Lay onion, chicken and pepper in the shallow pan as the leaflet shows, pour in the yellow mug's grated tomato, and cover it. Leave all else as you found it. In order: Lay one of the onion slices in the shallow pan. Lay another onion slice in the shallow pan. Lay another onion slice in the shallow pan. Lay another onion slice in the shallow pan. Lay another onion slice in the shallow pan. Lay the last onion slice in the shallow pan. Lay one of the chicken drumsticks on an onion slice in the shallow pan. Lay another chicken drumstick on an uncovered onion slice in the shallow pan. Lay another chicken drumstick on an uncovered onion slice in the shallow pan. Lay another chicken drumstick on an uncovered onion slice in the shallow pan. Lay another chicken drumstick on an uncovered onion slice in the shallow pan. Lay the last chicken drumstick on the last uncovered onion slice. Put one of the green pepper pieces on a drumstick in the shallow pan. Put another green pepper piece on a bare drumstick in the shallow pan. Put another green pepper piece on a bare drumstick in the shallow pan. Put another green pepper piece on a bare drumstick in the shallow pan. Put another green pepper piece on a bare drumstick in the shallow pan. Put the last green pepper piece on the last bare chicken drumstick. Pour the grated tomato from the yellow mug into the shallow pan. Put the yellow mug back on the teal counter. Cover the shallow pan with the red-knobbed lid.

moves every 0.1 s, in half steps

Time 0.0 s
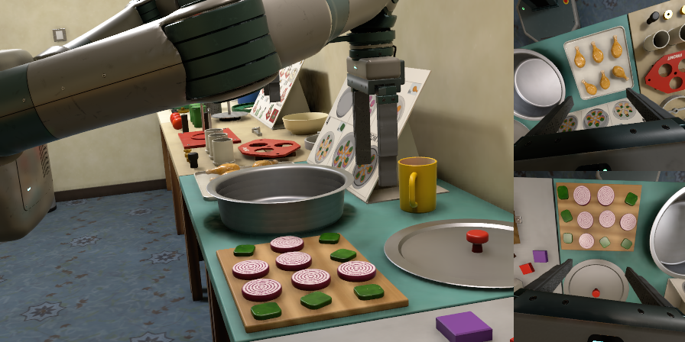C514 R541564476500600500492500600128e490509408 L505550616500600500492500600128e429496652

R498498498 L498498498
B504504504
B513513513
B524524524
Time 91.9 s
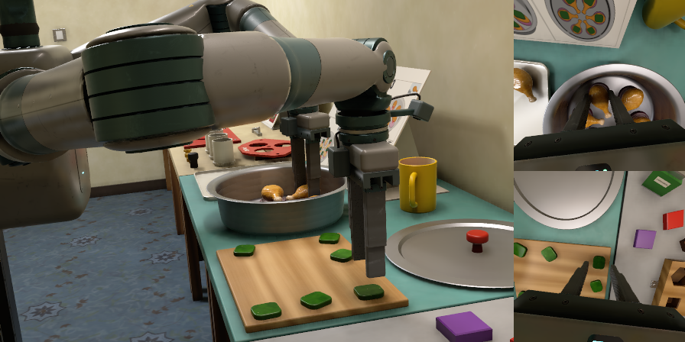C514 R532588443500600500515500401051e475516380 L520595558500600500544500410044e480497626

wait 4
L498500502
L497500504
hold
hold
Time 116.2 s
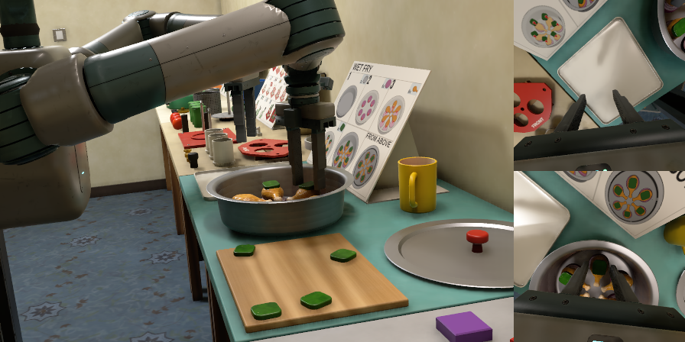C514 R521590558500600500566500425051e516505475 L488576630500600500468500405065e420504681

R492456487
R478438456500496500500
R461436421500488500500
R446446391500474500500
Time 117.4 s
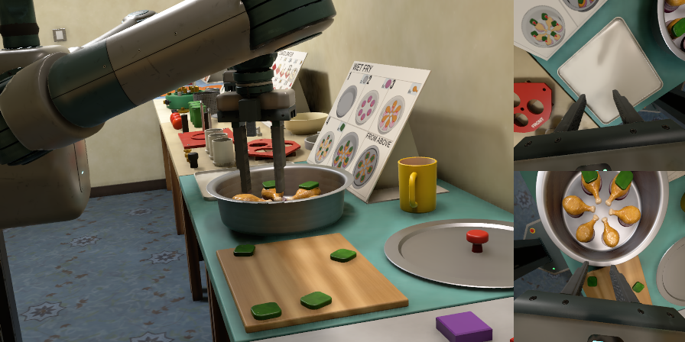C514 R496578507501600501596499472051e506499424 L488576630500600500468500405065e420504681

R440540386498474502500
R456546417500484502500
R473542449
R487532476
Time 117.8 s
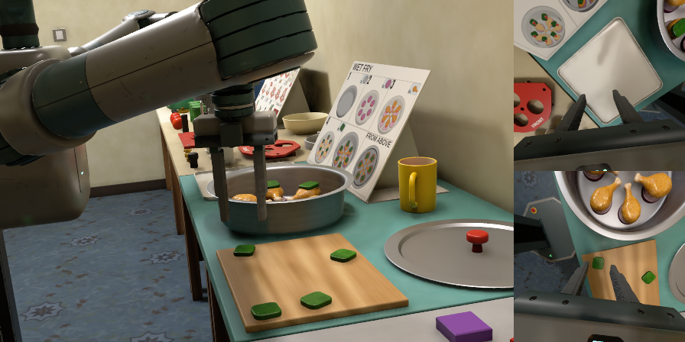C514 R488585492501600501599499484051e499506408 L488576630500600500468500405065e420504681

R493522491498500502500
hold
hold
hold
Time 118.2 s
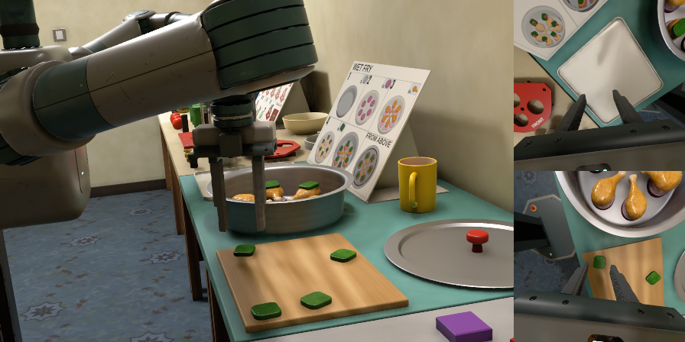C514 R488588491500600500599500484051e500508408 L488576630500600500468500405065e420504681

hold
R498520498500504500500
R498538498500506500500
R498550498500506500500e510528501
R498546498
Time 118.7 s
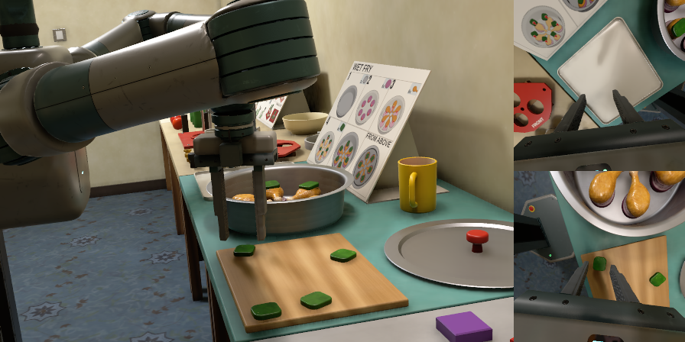C514 R488593490500600500598500481051e501511408 L488576630500600500468500405065e420504681

R498534500
R498522500
R498510500
hold
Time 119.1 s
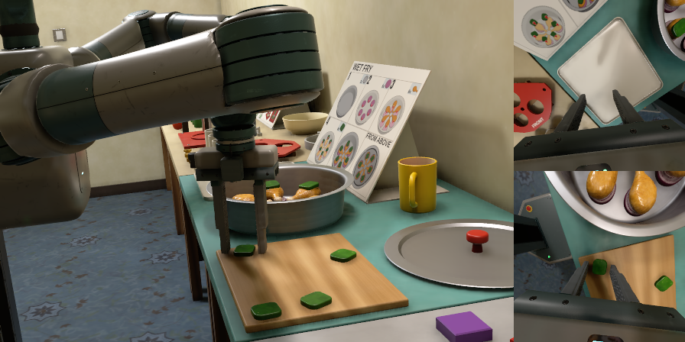C514 R488598490500600500598500481051e502514409 L488576630500600500468500405065e420504681

hold
R498500498
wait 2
R498498500500500500479
hold
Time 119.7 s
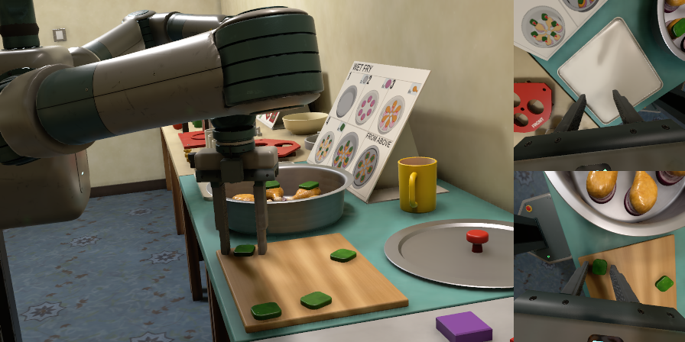C514 R488598490500600500598500481046e502514409 L488576630500600500468500405065e420504681

hold
hold
R500488500
R500466500500500500497
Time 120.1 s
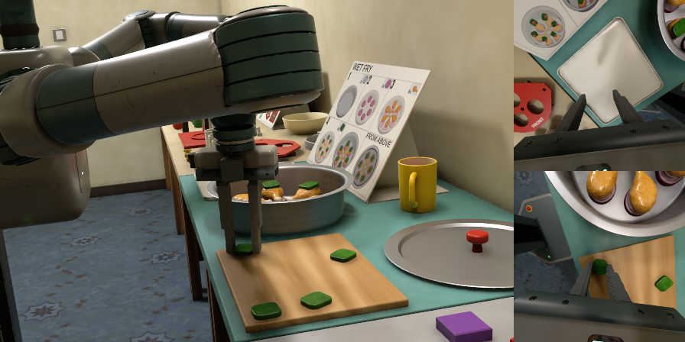C514 R488597491500600500598500481033e502514409 L488576630500600500468500405065e420504681

R507436509500494500497
R520408525500480498500
R539404550500456500500e510440542
R558416573500428500500
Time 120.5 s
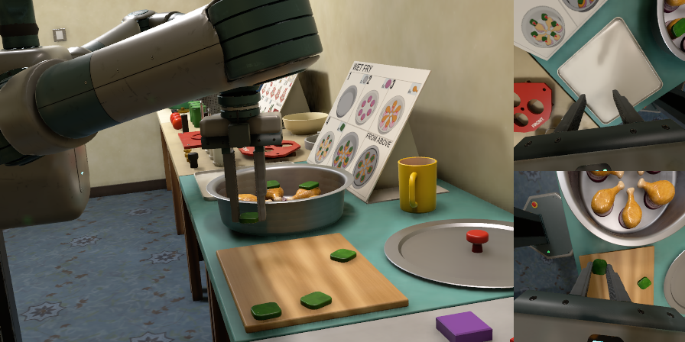C514 R492583496500600500600500496032e501506411 L488576630500600500468500405065e420504681

R569442591500408500500
R576466600500398500500
R580484603500394500500e548510600
R582494603500392500500e545520602
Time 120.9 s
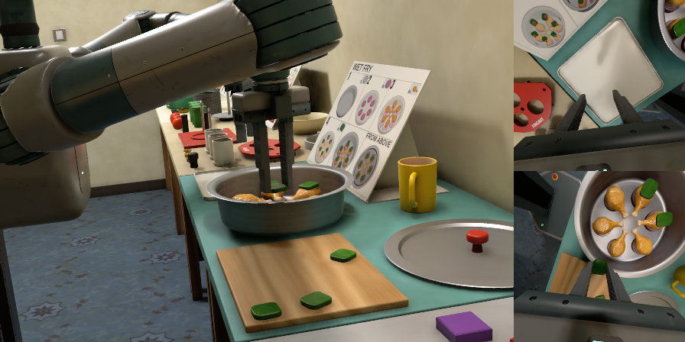C514 R505577513499600499585501553032e508504426 L488576630500600500468500405065e420504681

R581502605502392498500e539520603
R583510607502394498500
R582524603502412498500
R575544594500436498500
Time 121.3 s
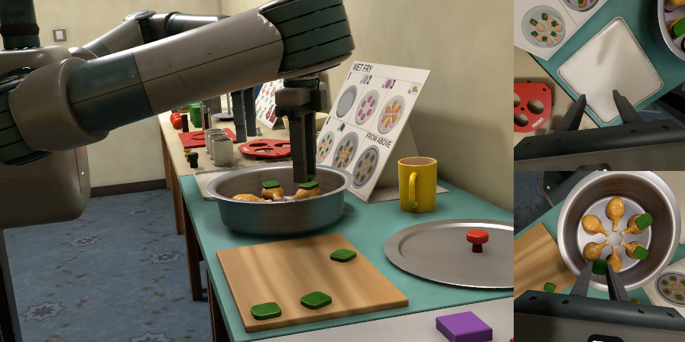C514 R519579531499600499542501591032e515508444 L488576630500600500468500405065e420504681

R556558571500464498500
R534558542
R516548515503494496500
R504532501
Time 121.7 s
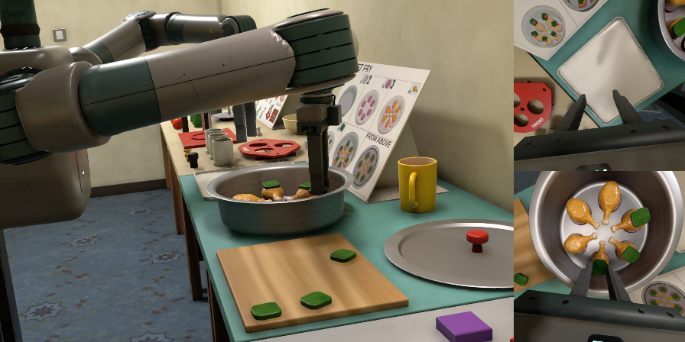C514 R525589539499600499532501595032e517515454 L488576630500600500468500405065e420504681

R498518498
hold
hold
hold
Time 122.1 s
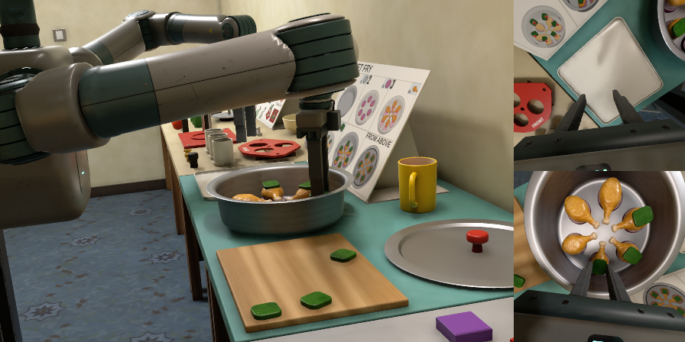C514 R525590539500600500532500595032e518516454 L488576630500600500468500405065e420504681

hold
R498498498500500500519
hold
hold
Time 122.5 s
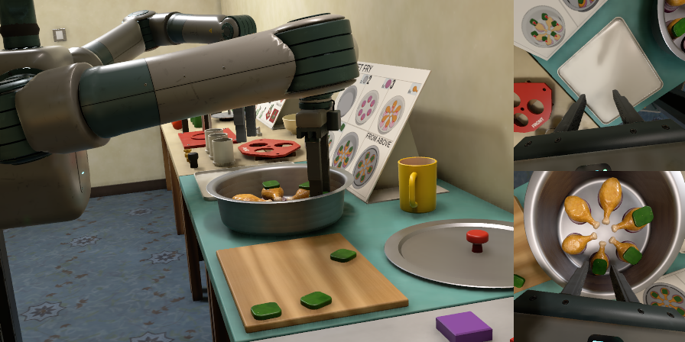C514 R525590539500600500532500595051e518516454 L488576630500600500468500405065e420504681

hold
R499496496
R499476494
R500454486500504500500
R500436458500522500500
